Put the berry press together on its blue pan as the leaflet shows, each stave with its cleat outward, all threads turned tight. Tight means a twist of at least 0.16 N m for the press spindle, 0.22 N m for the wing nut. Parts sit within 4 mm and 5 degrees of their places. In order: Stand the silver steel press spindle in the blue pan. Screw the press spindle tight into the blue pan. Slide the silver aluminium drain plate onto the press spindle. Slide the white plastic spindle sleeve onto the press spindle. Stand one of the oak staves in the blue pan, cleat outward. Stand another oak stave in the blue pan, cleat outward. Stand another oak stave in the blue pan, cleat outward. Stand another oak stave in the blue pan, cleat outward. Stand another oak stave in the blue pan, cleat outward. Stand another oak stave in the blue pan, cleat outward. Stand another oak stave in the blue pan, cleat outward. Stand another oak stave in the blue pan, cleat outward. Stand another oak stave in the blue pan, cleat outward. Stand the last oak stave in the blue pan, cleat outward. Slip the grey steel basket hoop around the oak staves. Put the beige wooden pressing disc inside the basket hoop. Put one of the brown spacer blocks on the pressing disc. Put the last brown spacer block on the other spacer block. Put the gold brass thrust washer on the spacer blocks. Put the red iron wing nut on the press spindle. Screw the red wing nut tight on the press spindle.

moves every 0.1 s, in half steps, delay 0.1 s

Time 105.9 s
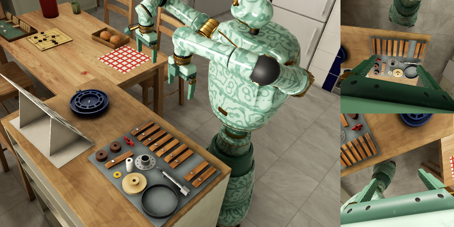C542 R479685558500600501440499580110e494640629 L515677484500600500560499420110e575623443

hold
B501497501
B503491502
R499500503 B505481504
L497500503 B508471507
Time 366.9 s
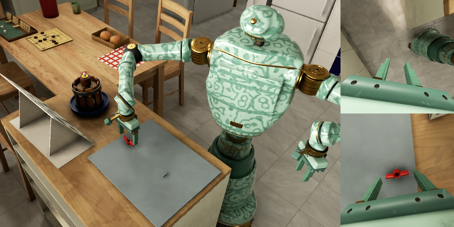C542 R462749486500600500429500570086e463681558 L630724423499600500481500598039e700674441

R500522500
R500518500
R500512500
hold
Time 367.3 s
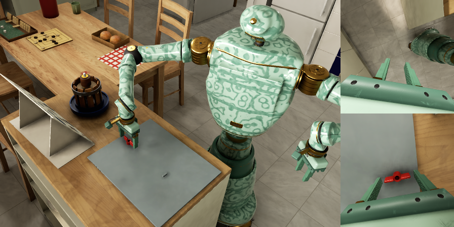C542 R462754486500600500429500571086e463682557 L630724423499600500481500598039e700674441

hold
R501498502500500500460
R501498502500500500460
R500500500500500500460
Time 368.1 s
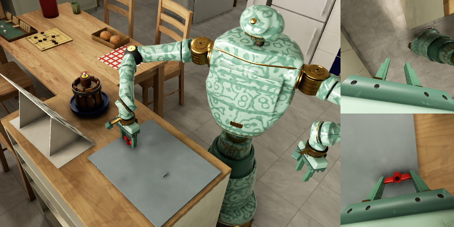C542 R462754486500600499429500571067e464683558 L630724423499600500481500598039e700674441

R478450525
R458448547500502500500
R444446562499504498500
R438444567
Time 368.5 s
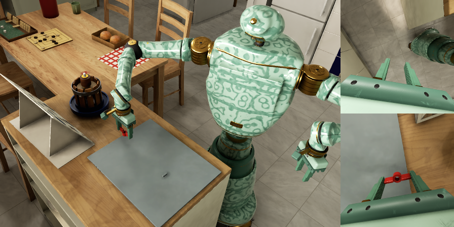C542 R456744493500600499430500571067e464679563 L630724423499600500481500598039e700674441

R438444567500504500500
R438444567
R438446567502504499500
R439446564502504499500
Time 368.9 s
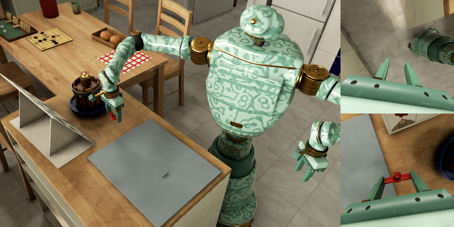C542 R443732507500600499432501573067e466673575 L630724423499600500481500598039e700674441

R438446567501504502500
R439444569501504502500
R439444569
R440446566500504500500
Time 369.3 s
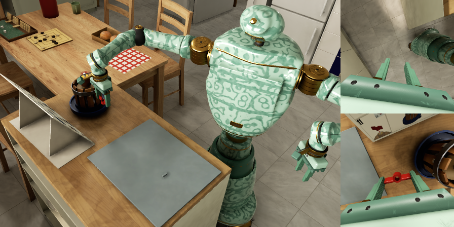C542 R430721520500600499434501575067e468670582 L630724423499600500481500598039e700674441

R437446565
R437446565501504502500
R440446566
R438448567503504501500
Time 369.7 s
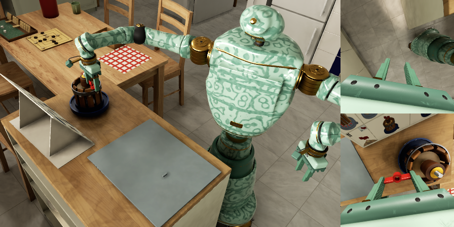C542 R416710534500600499436501576067e469668583 L630724423499600500481500598039e700674441

R439452564
R442460561501504502500
R461486541501504502500
R481510522
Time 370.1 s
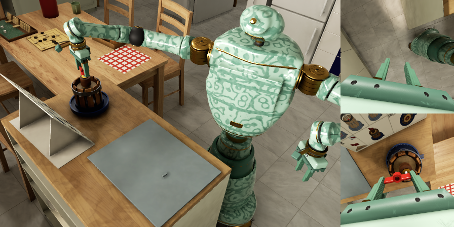C542 R404701547500600499438501578067e467668578 L629724423499600500481500598039e700674441

R492514508
hold
hold
hold
R501500502
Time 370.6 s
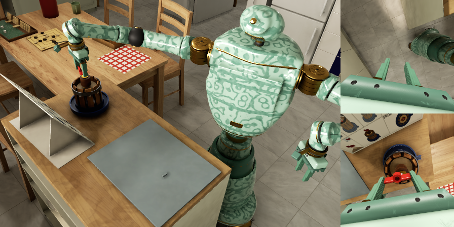C542 R402703549500600500438500578067e466669577 L630724423499600500481500598039e700674441

R502500505
R503502512
R504502514
R505502511
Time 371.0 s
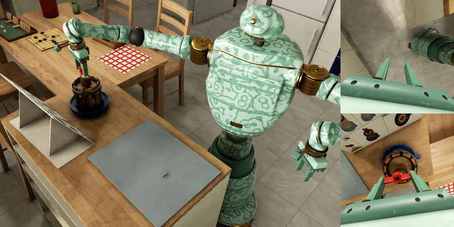C542 R403704550500600500438500578067e467669578 L630724423499600500481500598039e700674441

R505502511
R503502512502500499500
R503502512
R503504507
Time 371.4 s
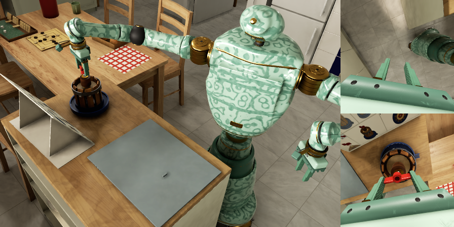C542 R403704552500600501438500578067e467668580 L630724423499600500481500598039e700674441

R502508505
R501510502
R501510502
R500510500
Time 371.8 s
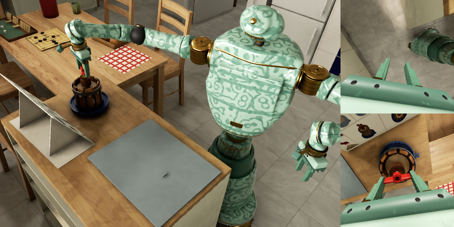C542 R403706553500600501438500578067e468668581 L630724423499600500481500598039e700674441

R500510500
R500510500
R501506502
R500500500
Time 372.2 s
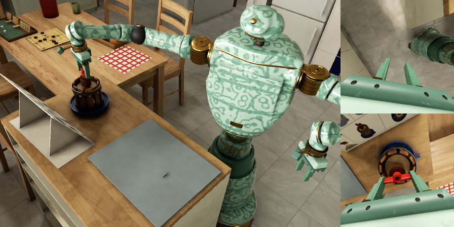C542 R404708553500600500438500578067e468668582 L630724423499600500481500598039e700674441

hold
hold
hold
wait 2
R500500500500508500500
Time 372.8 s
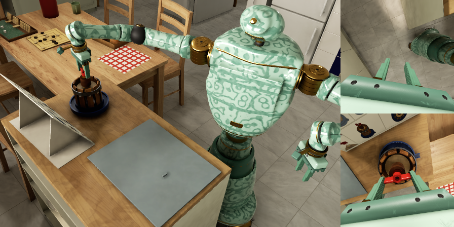C542 R403708553500600501438500578067e468668582 L630724423499600500481500598039e700674441

R500500500500546500500
R500500500500588500500
R500500500500610500500
R500500500500614500500
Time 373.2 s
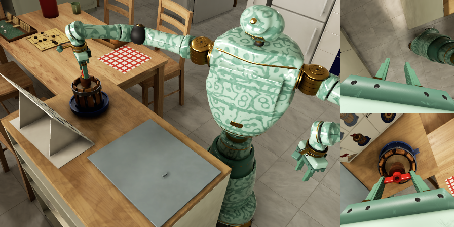C542 R403708553500600500465500594067e468668582 L630724423499600500481500598039e700674441

R500500500500614500500
R500500500500608500511
R500500500500568500500
hold
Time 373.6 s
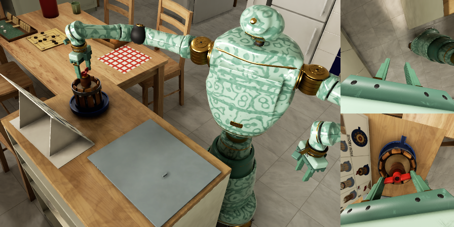C542 R403708553500600500544500590078e468668582 L630724423499600500481500598039e700674441

hold
R504498498
R519496483498492501500
R529492463500484500500
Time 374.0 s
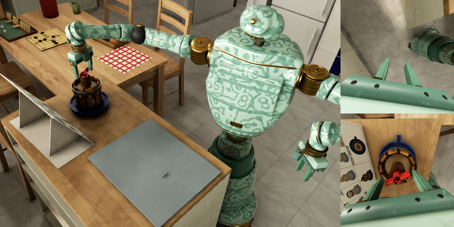C542 R404708553500600500554500584078e468668582 L630724423499600500481500598039e700674441

R520488443500480500500
R500488430500480500500
R476490441500480500500
R460494459500480500500
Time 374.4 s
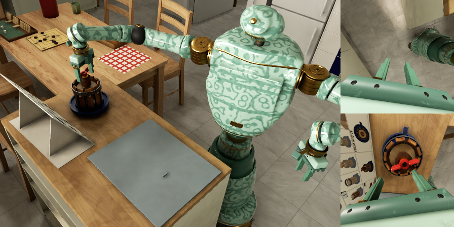C542 R407706542500600500543500590078e467669580 L630724423499600500481500598039e700674441

R456496480500480500500
R460498498500480500500
R468500516500478500500
R474502531501478502500
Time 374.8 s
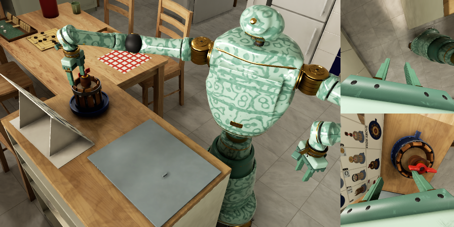C542 R399705537501600499530500595078e463671563 L630724423499600500481500598039e700674441

R491502543501480502500
R508500547501480502500
R526498543501480502500
R540496535501480502500
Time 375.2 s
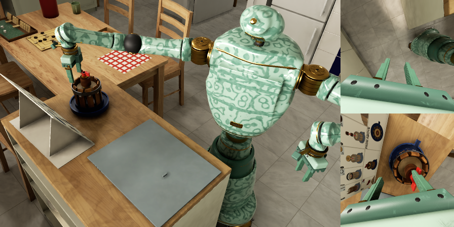C542 R396706544500600499515501599078e463670564 L630724422499600500481500598039e700674441

R551498517501480502500
R557498496500480500500
R550500475499480498500
R538500461498482496500
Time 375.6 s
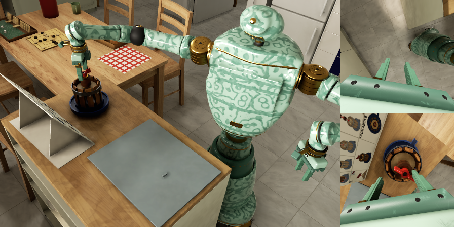C542 R405706547498600500500500600078e468668582 L629724423499600500481500598039e700674441

R517502455498482496500
R499500452499480498500
R479500463500480500500
R468500477500480500500
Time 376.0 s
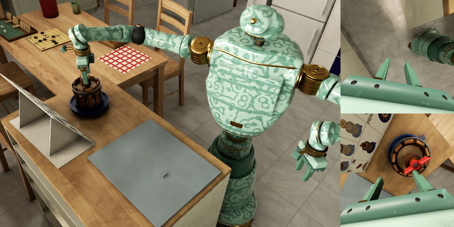C542 R410706539500600500487500599078e467669580 L630724423499600500481500598039e700674441

R464500498498480501500
R467500519500480500500e492500473
R477500537500478500500
R492500545500478500500
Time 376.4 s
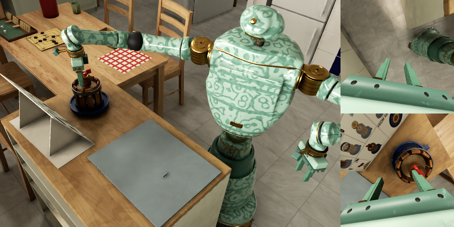C542 R403706538500600500473500596078e465671571 L630724423499600500481500598039e700674441

R509500551501480502500
R526500548501482502500
R542498536501482502500
R553498520500480500500
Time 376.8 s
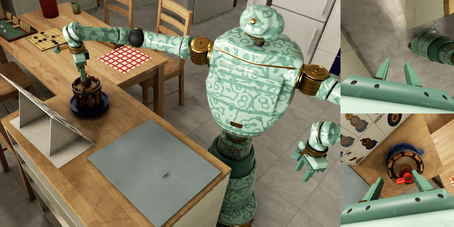C542 R404706547500600499458501591078e467669579 L629724423499600500481500598039e700674441

R554498498500480500500
R548500479499480498500
R530500465499480498500
R515500456499480498500
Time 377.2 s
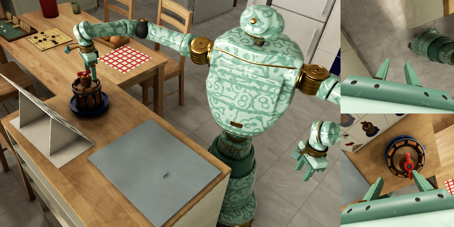C542 R414706548499600500446500584079e472664590 L630724423499600500481500598039e700674441

R497500458499480498500
R481502467499480498500
R472502482500480500500
R473500494500482500500
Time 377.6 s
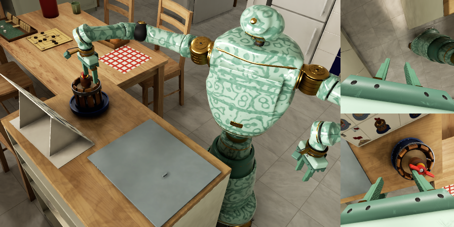C542 R414706540500600499434500575078e469667585 L630724423499600500481500598039e700674441

R485498500500488500500
hold
R499500503
hold
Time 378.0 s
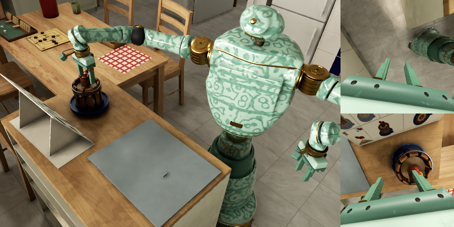C542 R410706539501600499428501569078e467669580 L630724423499600500481500598039e700674441

hold
hold
hold
R491498510500492500500
R483498521500482500500
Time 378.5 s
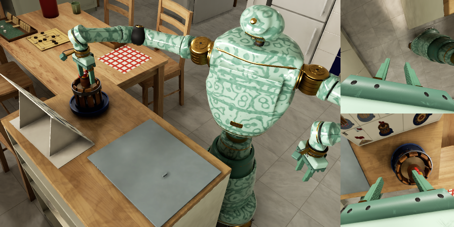C542 R410706539500600500428500569078e468668580 L630724423499600500481500598039e700674441

R481498535500478500500
R485500546501478502500
R499500553501480502500
R515498554501480502500
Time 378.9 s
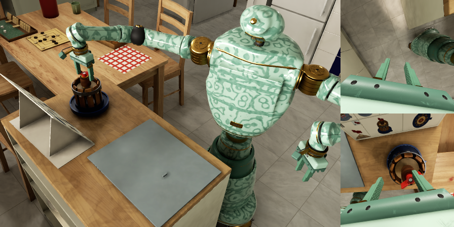C542 R407706545500600499419501558078e468668581 L630724422499600500481500598039e700674441

R531498545501480502500
R544498531500480500500
R551500510500480500500e527488545
R547500492499480498500e520494530
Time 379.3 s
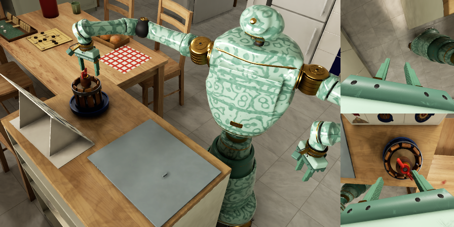C542 R412706554499600500411499546078e473663592 L630724423499600500481500598039e700674441

R536500477499478498500
R525500467499478498500
R506500460500478500500
R488500464500480500500
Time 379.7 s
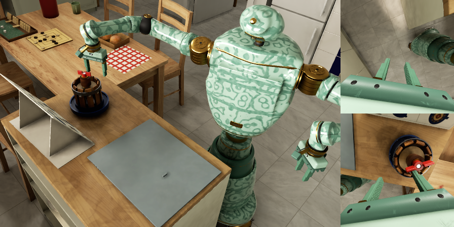C542 R419706551499600500405500531078e476662596 L629724423499600500481500598039e700674441

R471500474499478498500
R460500489499478498500
R457500511500478500500
R460500529499478503500
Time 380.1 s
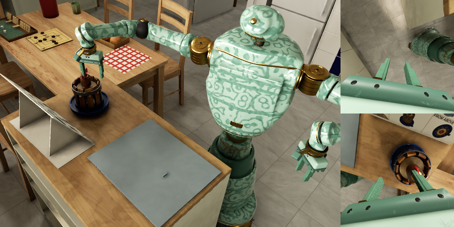C542 R415707546501600500401501517077e472665589 L630724423499600500481500598039e700674441

R473500543499480503500
R486500552501480502500
R506500557501480502500
R521500552501480502500
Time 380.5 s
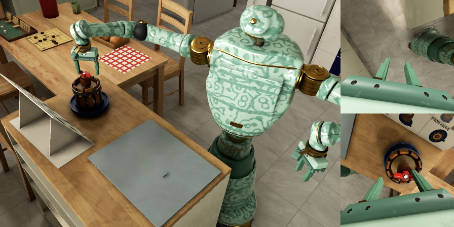C542 R409707553500600499400500501078e471666588 L630724423499600500481500598039e700674441

R534498537501480502500
R542498521500480500500
R540500506499478498500
R529498496499480498500
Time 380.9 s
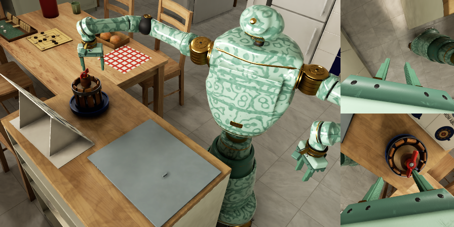C542 R415707561499600500401499486078e477662598 L629724423499600500481500598039e700674441

R509488491500488500500e497506499
R485480487
R453484477
R432494469503500501500
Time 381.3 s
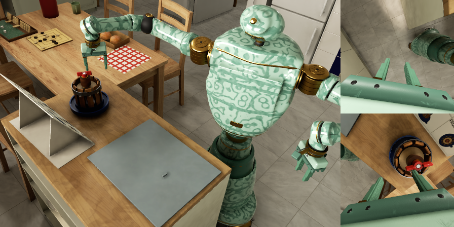C542 R417705559499600499403499477078e477663598 L630724423499600500481500598039e700674441

R434500470
R453502479
R478500490501500502500
R492498497
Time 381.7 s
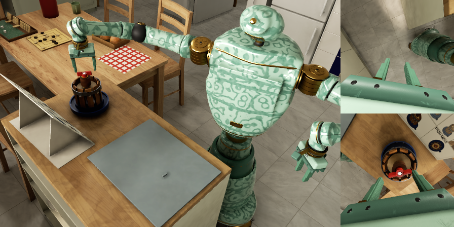C542 R405704554500600500403500477078e469667584 L629724422499600500481500598039e700674441

hold
hold
R500510500500502500500
R500522500500504500500
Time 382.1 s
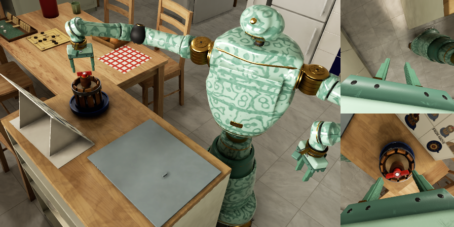C542 R403704553499600500403499477078e468668582 L630724423499600500481500598039e700674441

R500526500
R500522500
R500514500
hold
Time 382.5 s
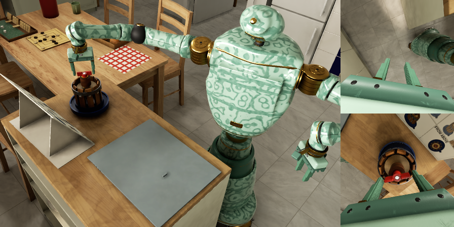C542 R403709553499600501402499478078e469668583 L630724423499600500481500598039e700674441

hold
R500498500500500500460
R501498502500500500460
R501498502500500500460
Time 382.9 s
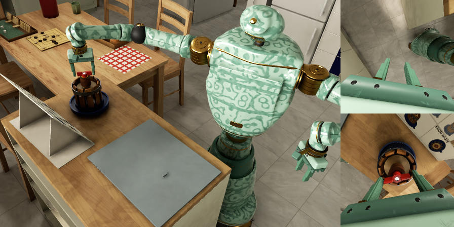C542 R403710553499600501402499478076e469668583 L630724423499600500481500598039e700674441

R498498501500500500490
R500498500500506500490
R500498500500542500490
R500498500500580500500
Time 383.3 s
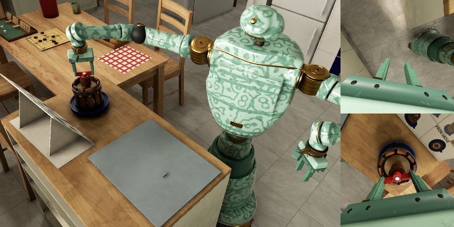C542 R403710553499600501402499480067e469668583 L630724423499600500481500598039e700674441

R500498500500600500500
R500498500500604500500
R500498500498602501500
R500498500498600501500
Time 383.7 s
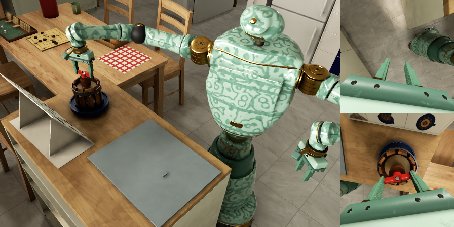C542 R403710553499600501409499542067e469668583 L630724423499600500481500598039e700674441

R500498500498578501500
R500498500498552501500
R500498500498538501500
R500498500498538501500
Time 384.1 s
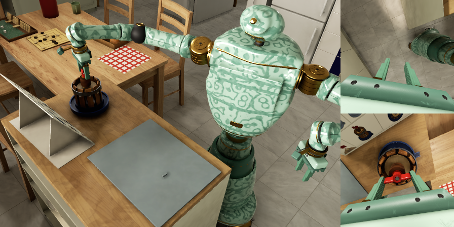C542 R403710553500600501446499584067e469667583 L630724423499600500481500598039e700674441

R500498500498538501500
R500498500498536501500
R500498500498524501500
hold
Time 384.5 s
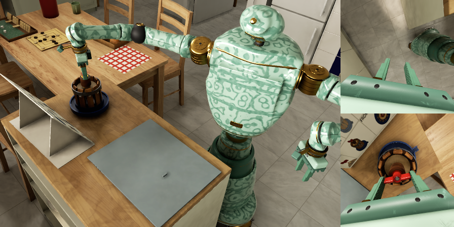C542 R404710553500600501469499595067e469667583 L630724423499600500481500598039e700674441

hold
R500498500498502501515
hold
hold
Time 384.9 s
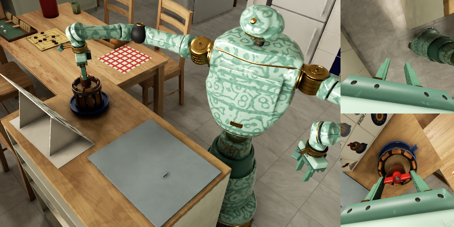C542 R404710553500600501473499596070e469667583 L630724423499600500481500598039e700674441

R500500500
R500496500
R500482500
R505466502500500500503
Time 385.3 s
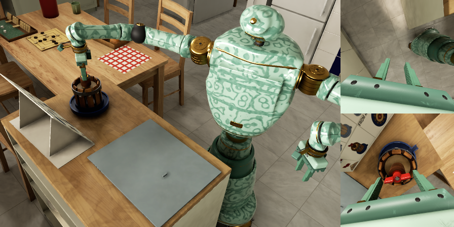C542 R403709553499600500474500596082e469667583 L630724423499600500481500598039e700674441

R526464508
R550470515501500502505e524480555
R576482523e547470582
R594492528499500498505e560468590
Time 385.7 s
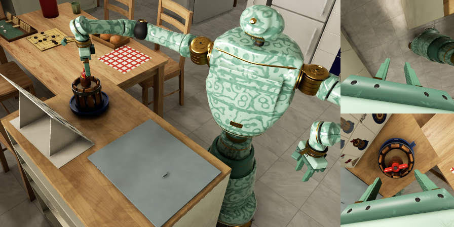C542 R410702555498600501474499596090e471665588 L629724423499600500481500598039e700674441

R599500530
R601502530498500496503
R598502529
R593500527
